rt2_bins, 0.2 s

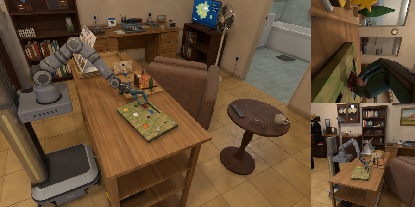R 593 -254 49, 18 -69 -70, 98 4 21, 18, tips 13 23 105, 18 53 105, 3 53 105. Base. Camera 192 -1170 752, 39 72 -58, 89 -45 4

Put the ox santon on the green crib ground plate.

0 127 130 127 135 137 128 246 129 127 128 127 127 128 128 128 128 128 128 128
